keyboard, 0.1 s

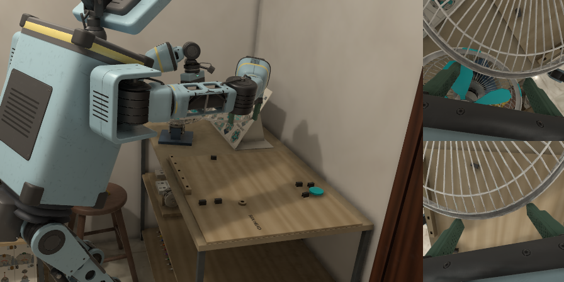R 157 535 1579, -8 99 11, 84 1 54, 104. L -37 535 1772, 11 99 -7, -54 0 -84, 104. Base. Camera 754, 3 37 93, 100 -7 0

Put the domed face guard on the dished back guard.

R> x1 L> x1 B 0 0 0.7
